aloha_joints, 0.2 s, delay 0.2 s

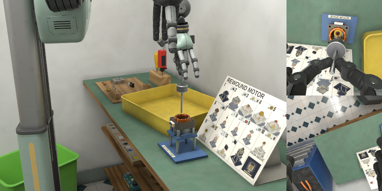R joints 8 133 -14 105 -74 40 13, 362 -560 1348, 0 0 -100, 0 100 0, 126, tips 0 -75 145, 23 74 147, 0 74 147, -23 74 147. L joints 103 -1 -106 91 -70 11 109, 473 -95 1138, 2 -7 -100, -28 96 -7, 1, tips 0 9 145, 23 -79 145, 0 -9 146, -23 -78 145. Torso joints 935. Base. Camera 241 -1492 1528, 6 94 -32, 100 -7 -3
[1.790, -0.011, -1.844, 1.594, -1.217, 0.188, 1.909, 0.01, 0.000, 0.009, 0.145, 0.023, -0.079, 0.145, 0.000, -0.009, 0.146, -0.023, -0.078, 0.145, 0.140, 2.320, -0.240, 1.836, -1.289, 0.696, 0.220, 1.00, 0.000, -0.075, 0.145, 0.023, 0.074, 0.147, 0.000, 0.074, 0.147, -0.023, 0.074, 0.147, 0.935, 0.000, 0.000, 0.000]

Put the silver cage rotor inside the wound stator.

[1.770, -0.004, -1.852, 1.603, -1.199, 0.160, 1.910, 0.00, 0.000, -0.014, 0.132, 0.023, -0.079, 0.145, 0.000, 0.026, 0.123, -0.023, -0.077, 0.145, 0.140, 2.320, -0.240, 1.836, -1.289, 0.695, 0.221, 1.00, 0.000, -0.075, 0.145, 0.023, 0.074, 0.147, 0.000, 0.074, 0.147, -0.023, 0.074, 0.147, 0.935, 0.000, 0.000, 0.000]
